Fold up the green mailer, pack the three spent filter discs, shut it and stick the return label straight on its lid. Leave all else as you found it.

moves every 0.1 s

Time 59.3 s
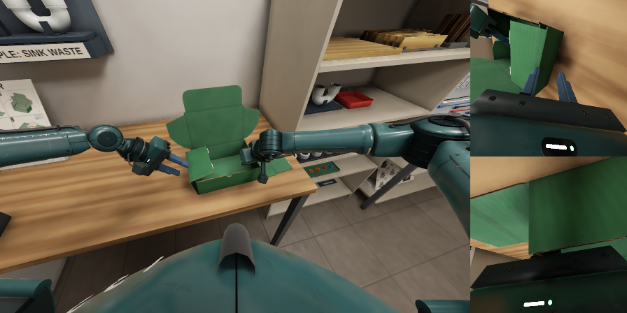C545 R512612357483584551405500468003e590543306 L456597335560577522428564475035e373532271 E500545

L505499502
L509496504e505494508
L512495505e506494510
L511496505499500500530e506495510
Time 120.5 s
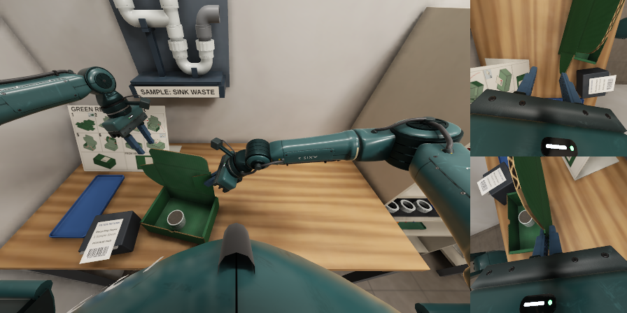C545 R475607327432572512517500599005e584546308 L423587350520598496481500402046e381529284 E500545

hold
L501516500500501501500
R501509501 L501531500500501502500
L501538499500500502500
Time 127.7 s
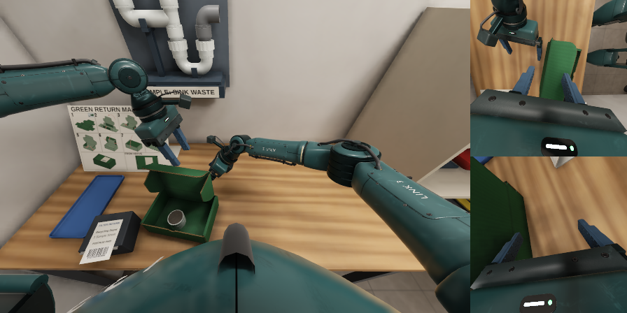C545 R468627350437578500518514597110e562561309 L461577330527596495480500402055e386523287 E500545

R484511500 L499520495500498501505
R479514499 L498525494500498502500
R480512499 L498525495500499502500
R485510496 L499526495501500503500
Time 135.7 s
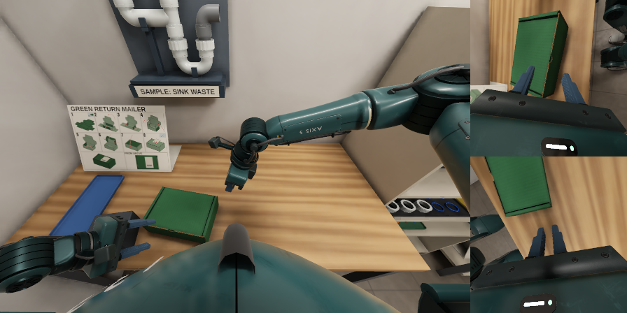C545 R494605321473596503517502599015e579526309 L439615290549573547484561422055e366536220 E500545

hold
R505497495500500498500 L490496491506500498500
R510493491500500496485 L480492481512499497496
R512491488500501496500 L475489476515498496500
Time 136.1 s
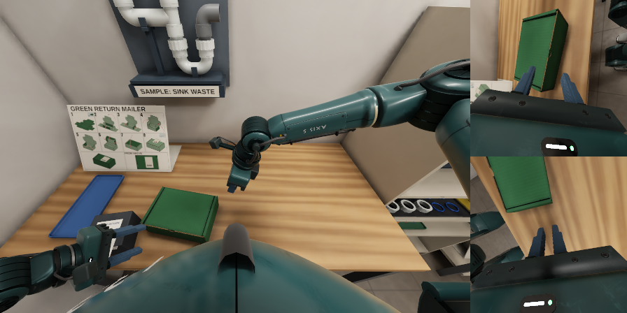C545 R496603319476597503517501599015e579524309 L434613285550566555487569429051e368531211 E500545

R511492489500501496500e502488497 L475489476515498496495
R507496495500500497500e501490498 L468492475515497497500
R502499498 L461495473516494497495
R500500499 L457501473515491498500
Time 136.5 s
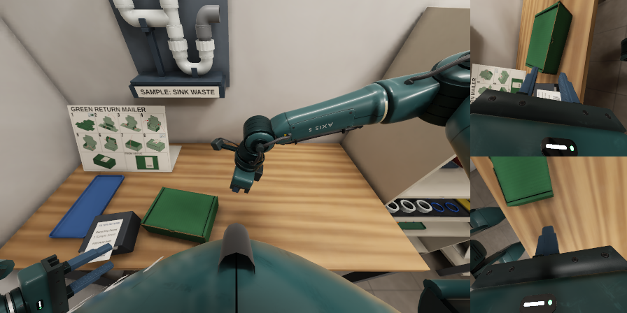C545 R499601317480598503517500598000e580521308 L422611275550552570493582443041e375520198 E500545

L459506476512489498495
L468510484508490498500
L479511493504492499500e504513489
L485511497502493499500
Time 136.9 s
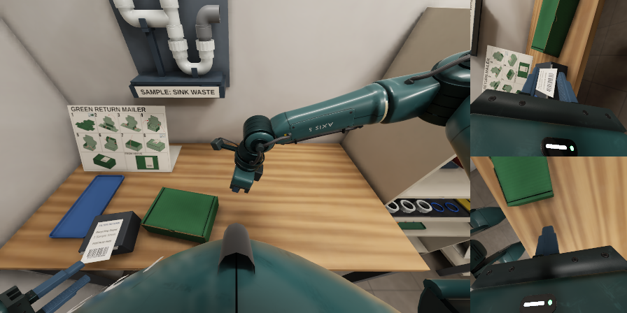C545 R499601317480598503517500598000e580521307 L407615268539541582503589454036e379523191 E500545

L485510496502494499500e497508502
L486508496502495499500e478497539
L488508497501496499500e472494554
L493507500500497500500e483499536
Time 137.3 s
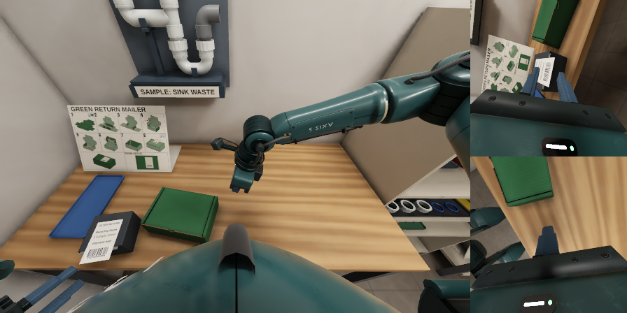C545 R499601317480598503517500598000e580520307 L402619266534539586507590457036e372524203 E500545

hold
hold
hold
L502508508500501500497e494508512
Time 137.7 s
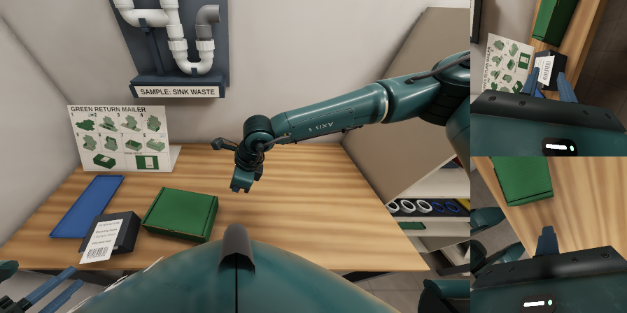C545 R499601317480598503517500598000e580520307 L402619267533539586507590457036e371524206 E500545

L504514515e489515525
L503514518500501500500e489515529
L500510516499501500497e493509523
L499505515e496506517
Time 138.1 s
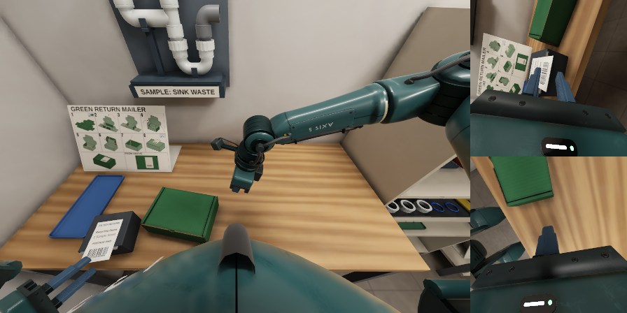C545 R499601317480598503517500598000e580520308 L403624274535539585507590457030e367529216 E500545

L499503514500500500482e497504513
L499499509e498498507
L499496503e500496501
Le500496500
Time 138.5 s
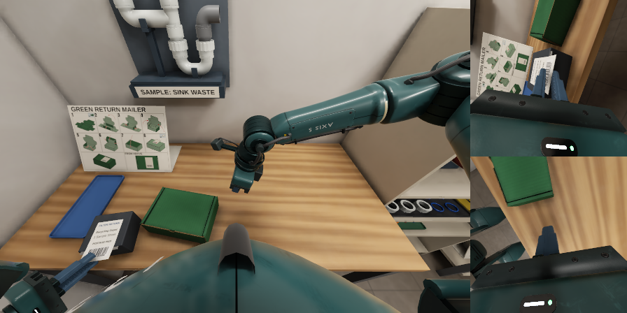C545 R499601317480598503517500598000e580521308 L402624277535539586507590457012e366530219 E500545

L500498500
hold
L500500500500500501488
hold
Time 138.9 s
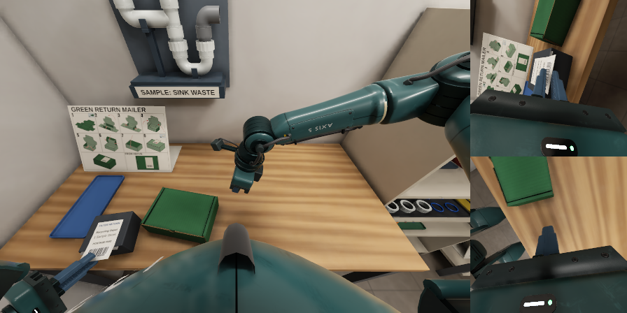C545 R499602317480598503517500598000e580521308 L402624277534539586506590457006e366529219 E500545

L500500500500500500500
hold
L500502499
L500495499
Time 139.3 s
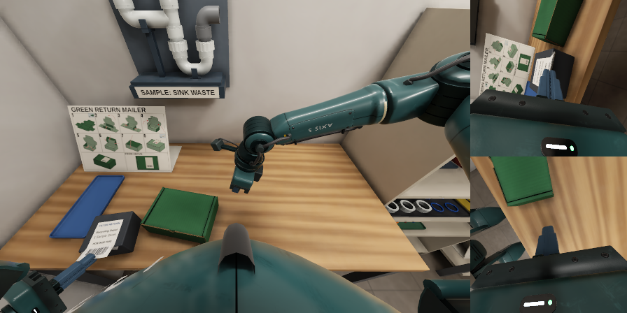C545 R499602317480598503517500598000e580521308 L402623277534538586506590458000e366529219 E500545

L500486498e504483493
L501477495
L502472491
L502467488
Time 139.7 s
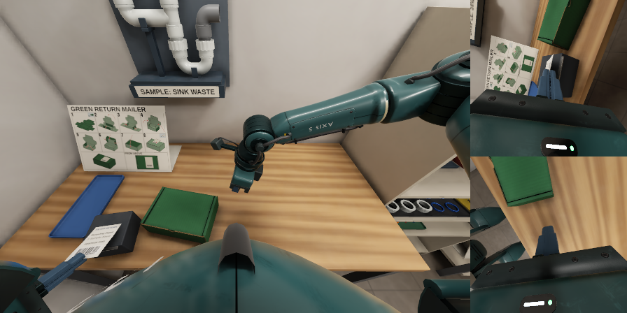C545 R499601317480598503517500598000e580520308 L403612275534539586506590457000e369520214 E500545

L505466486500501500500
L518471501501504500500
L532479521502506500500
L540487531503508499500e497510499
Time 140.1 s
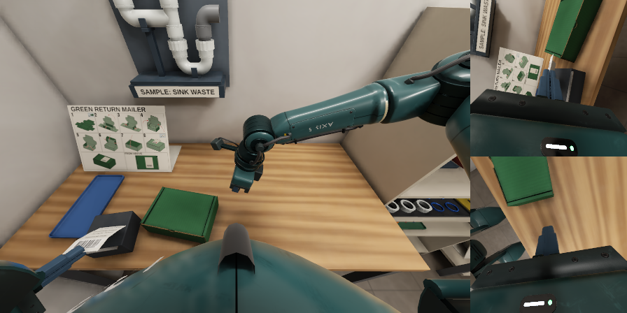C545 R499601317480598503517500598000e580520308 L412601278539538584503591458000e373510209 E500545

L541492532503508499500
L542497532503507500500
L543500532502507500500
L543503531502507500500
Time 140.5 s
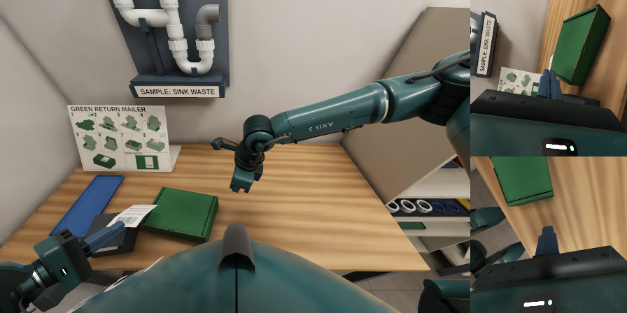C545 R499601317480598503517500598000e580520308 L427600290547535581500592461000e369521213 E500545

L543505530502507500500
L543507529502507500500
L543508528502507500500
L543509528502507500500
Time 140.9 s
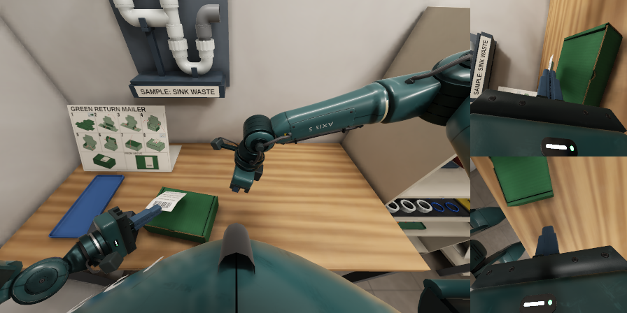C545 R499601317480598503517500598000e580520307 L448603304556531576496593465000e364537231 E500545

L541510524502508500500
L526507515
hold
L500500500500500500500
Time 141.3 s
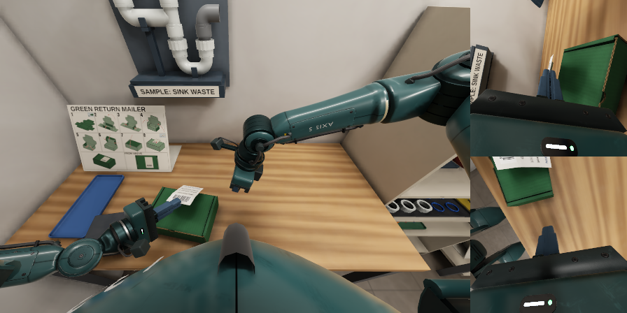C545 R499601317480598503517500598000e580520307 L457605310561530573494594466000e365546245 E500545

hold
R497502501 L500501499
R480508504 L499506495
R461515507 L498512490
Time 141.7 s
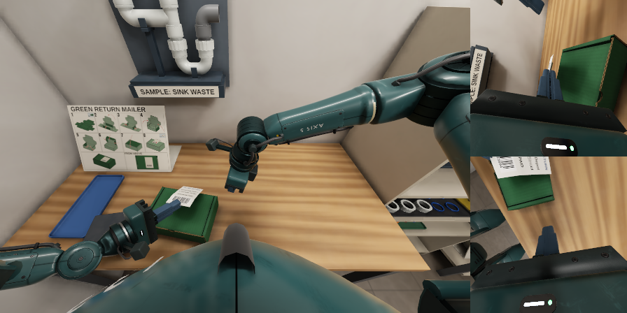C545 R493603318480598503517500598000e577521309 L457606308561530573494594466000e365546245 E500545

R450520509 L497516488
R449521509 L498517489
R450520509 L498517490
R451519509 L498517491
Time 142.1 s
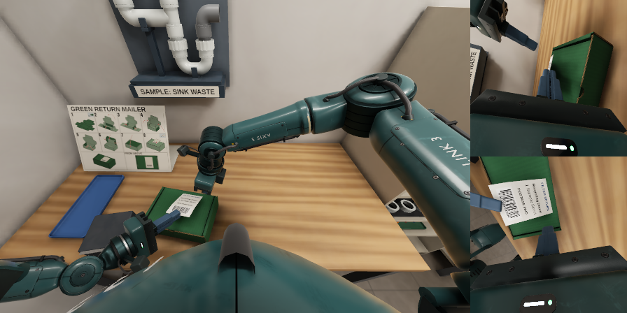C545 R474611321480598503517500598000e556530313 L456613304561530573494594466000e366549246 E500545

R454520509 L498518492e503507509
R460521508 L499518493
R476522505 L500516496
R491521502 L499514497
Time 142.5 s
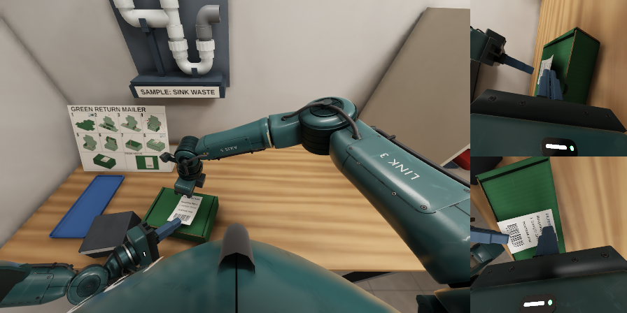C545 R458621323480598503517500598000e539539311 L456621301561530573494594466000e367553250 E500545

R500520501
R501519501 L500502499500500500516
R500513501 L500497500
L500494499500500500516
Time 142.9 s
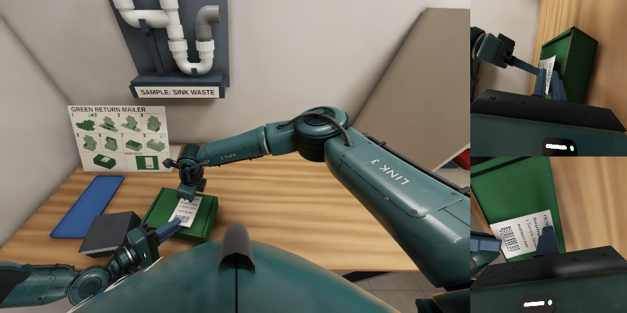C545 R458626324480598504517500599000e538543311 L455621301561530573494594466015e367554250 E500545

L498494491
L494497485500499501493
L487499492500494503500
L480500504501488504493
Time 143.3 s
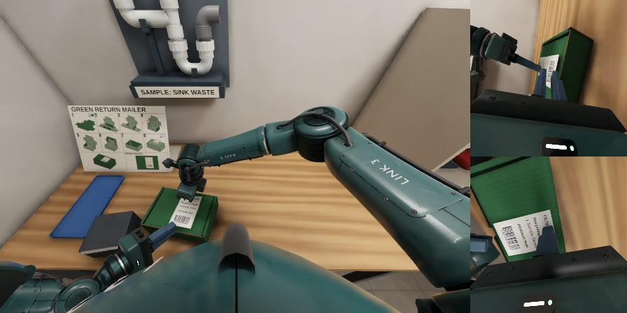C545 R458626324480598504517500599000e538543311 L452620298556531577494594466006e366551247 E500545

L476500514501485505500
L476502517501485506495
L480505516501487505500
L486509511501490504500
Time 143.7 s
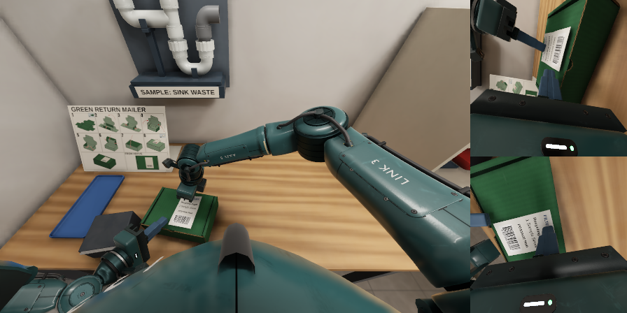C545 R458626324480598504517500599000e538543311 L443621303539533586493594466000e366552247 E500545

L492512506
L497513502500498500500
L499508501
L500505500
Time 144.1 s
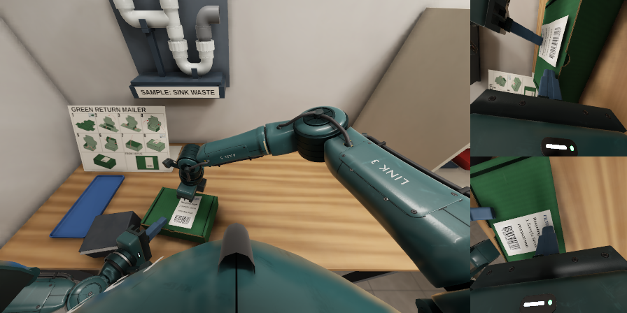C545 R458626324480598504517500598000e538543311 L441624305534533588494594467000e367555249 E500545

hold
hold
R500504500 L500505500
R500504499 L500506500
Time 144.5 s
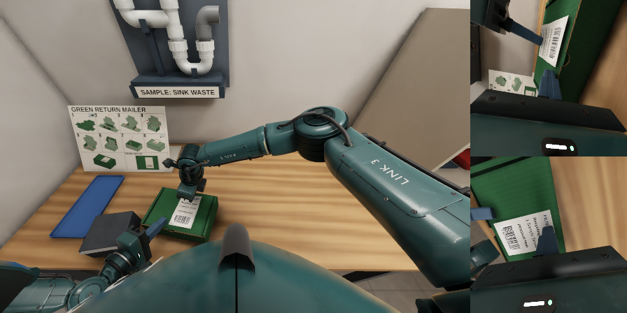C545 R458626324480598504517500598000e538543311 L441624305534532589494595468000e368555249 E500545

R499504493 L500507500
R497504485
R496505479
R496505477e494496499
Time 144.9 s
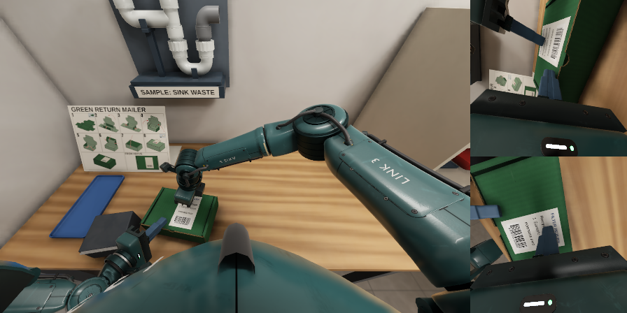C545 R457627319479598505518498598000e537542311 L441625304534532589494595468000e368556249 E500545

R496505477498499500500
R495505477
R496505477
R496505476
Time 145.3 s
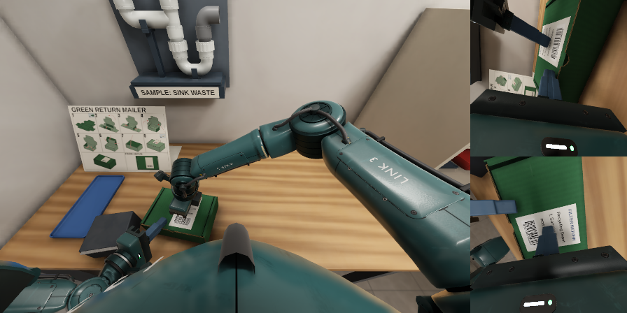C545 R456627312479598505517498599000e535540311 L441625304534532589494595468000e368556249 E500545

R496505477 L500506501
R496505477
R496505478
R496504479 L500504501
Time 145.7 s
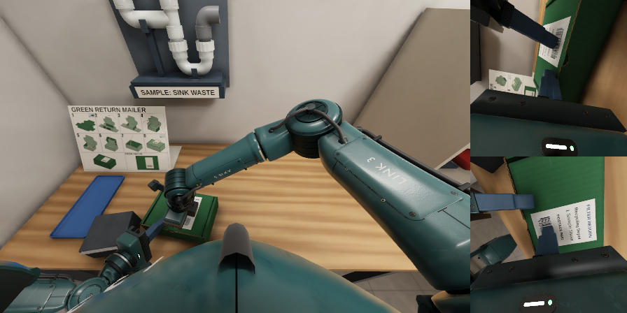C545 R455627304479598505517498599000e533539310 L441625304534532589494595468000e368556249 E500545

R497495484 L500496501
R500483490498500500510 L499485501498500501511
R508472495 L492475501
R518467493499500500526 L485471500500500500527
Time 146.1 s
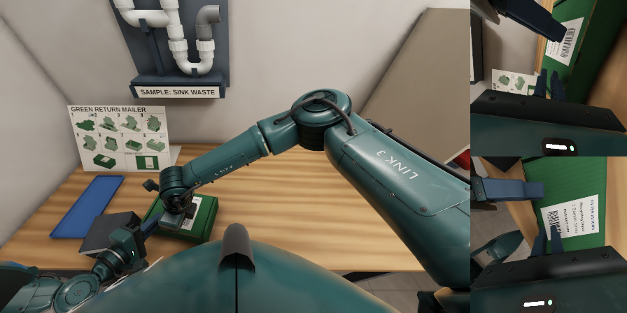C545 R457619299479598504517500599014e535535310 L439618304533534588493594466014e366551245 E500545

R527466490 L477472499
R532465488500500500525 L473474499500500500525
R534465487 L471474499e500466458
R534465487500500500524 L471475499500500500524e504468456
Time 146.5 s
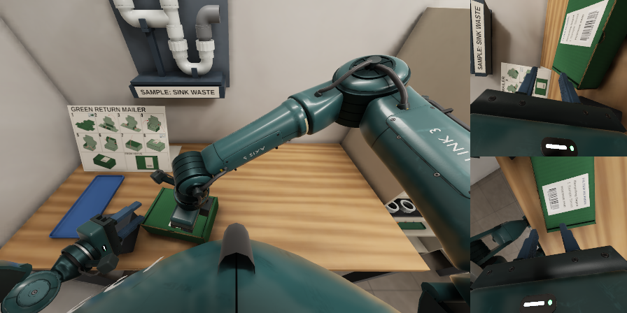C545 R468606295479598504517500599043e547524311 L429608304533534588493594466043e364535229 E500545

R535466487e534472495 L470475499
R533468488 L472477499
R521480492 L483485499
L494495500
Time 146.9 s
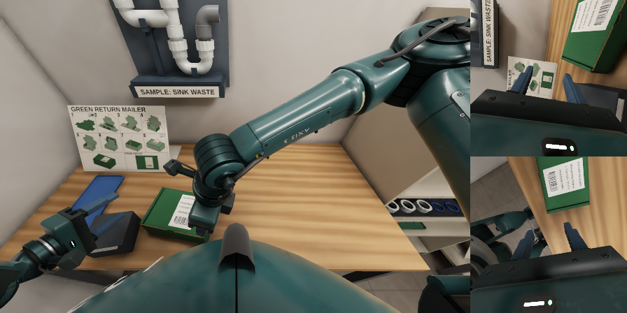C545 R481593291479598504517500599060e560514310 L418598303533534588493594466060e368524215 E500545

hold
hold
hold
hold
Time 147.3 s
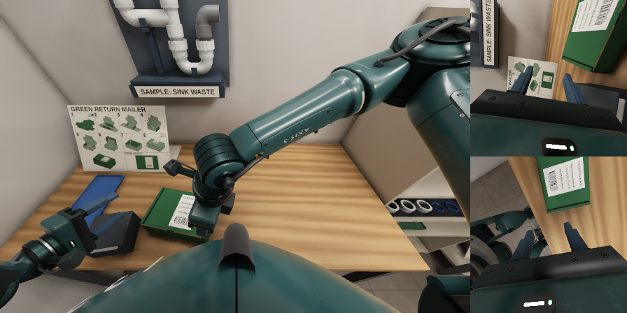C545 R481593291479598504517500599060e560514310 L418598303533534588493594466060e368524215 E500545

hold
hold
hold
hold
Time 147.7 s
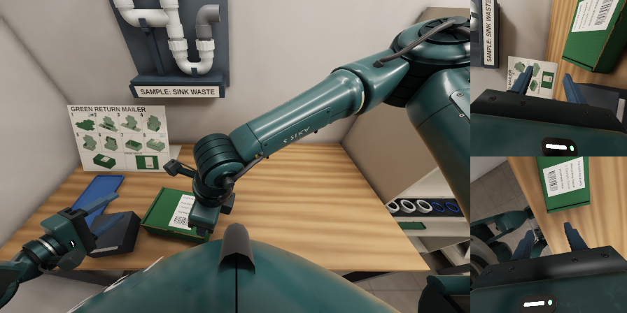C545 R481593291479598504517500599060e560514310 L418598303533534588493594466060e368524215 E500545

hold
hold
hold
hold
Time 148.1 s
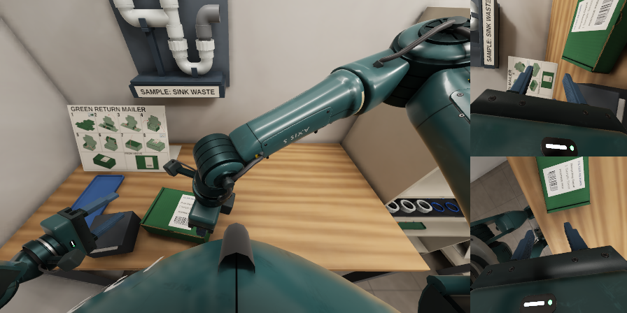C545 R481593291479598504517500599060e560514309 L419598303533534588493594466060e368524215 E500545

done
